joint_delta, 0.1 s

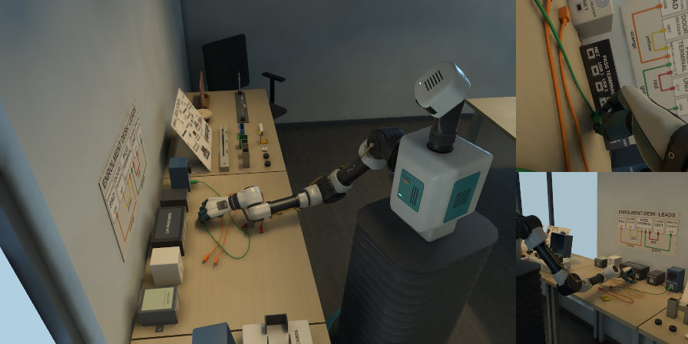R joints 12 30 76 -10 -20 4, 571 -528 22, 43 -57 -70, 90 20 39, 5, tips 15 32 125, 15 62 125, 7 43 74, -10 40 66, -22 39 59. Torso joints 305. Base. Camera 841 603 1048, -34 -75 -58, -91 42 -1

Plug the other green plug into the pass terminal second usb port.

R523491499550459425499t500500500i500499500m500500500r500500500l500500500
